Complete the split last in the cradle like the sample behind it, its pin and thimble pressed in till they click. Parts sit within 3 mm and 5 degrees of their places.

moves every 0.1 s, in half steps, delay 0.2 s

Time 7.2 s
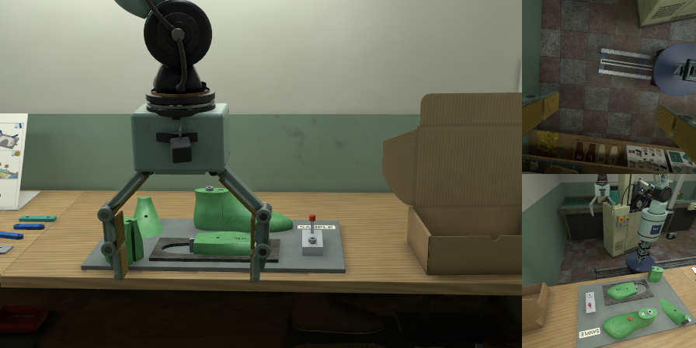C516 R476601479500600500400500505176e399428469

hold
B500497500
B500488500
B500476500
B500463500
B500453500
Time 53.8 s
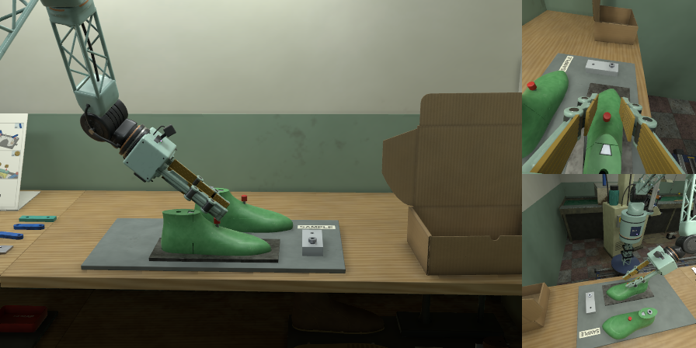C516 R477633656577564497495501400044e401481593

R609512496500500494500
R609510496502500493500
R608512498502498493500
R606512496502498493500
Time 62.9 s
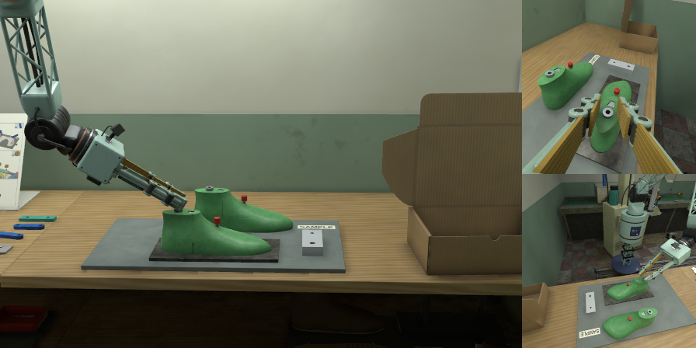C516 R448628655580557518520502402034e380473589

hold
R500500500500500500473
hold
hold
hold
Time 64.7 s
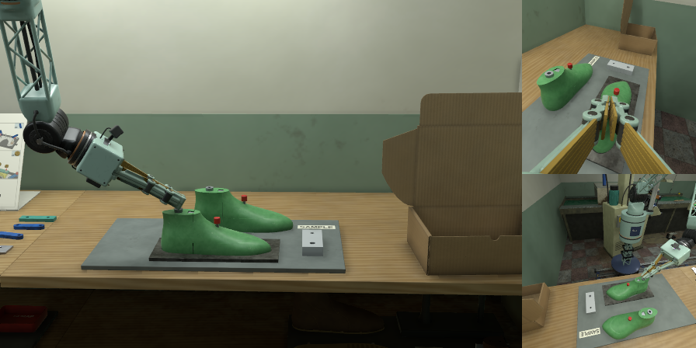C516 R448629655581555518520502402002e379475591

R464422490500498500540
R442408485500500500540
R431412485500502500540
R434416485500502500540
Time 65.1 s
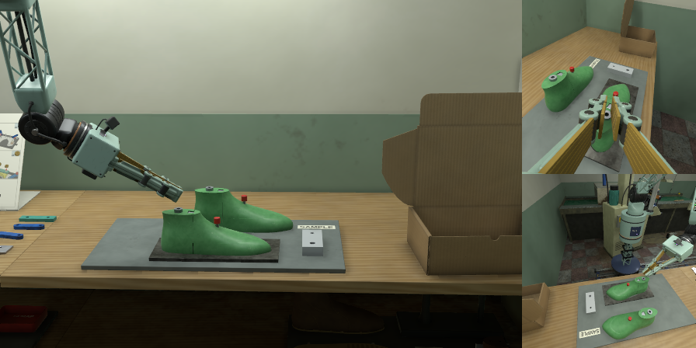C516 R443618654581555519522502402023e375464583

R445432488500502500538
R462452492
R480476497
hold
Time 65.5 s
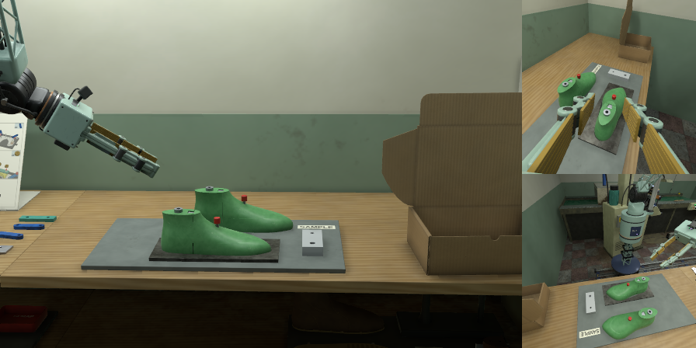C516 R431603651581556519521503402072e368454573

hold
hold
hold
hold
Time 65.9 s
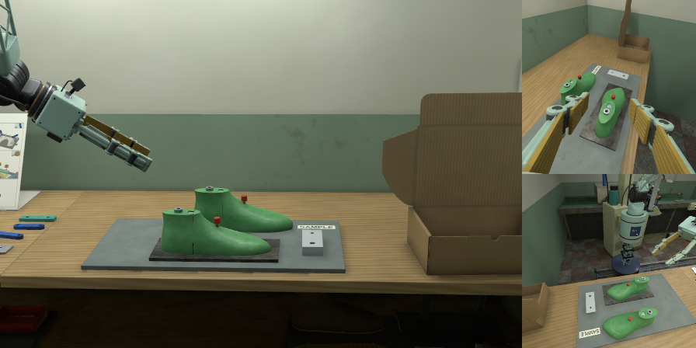C516 R429601651581556518521502402080e367454573

hold
hold
hold
hold
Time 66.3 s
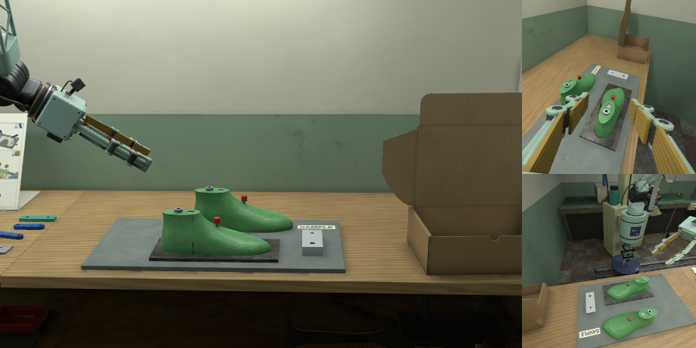C516 R429601651581556518521502402080e367454573

hold
hold
hold
hold
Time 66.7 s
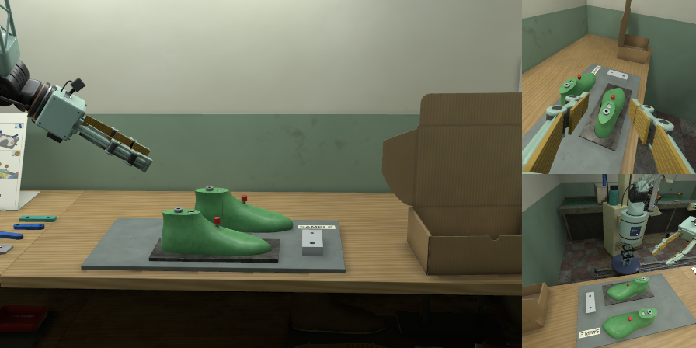C516 R429601651581556518521502402080e367454573

done
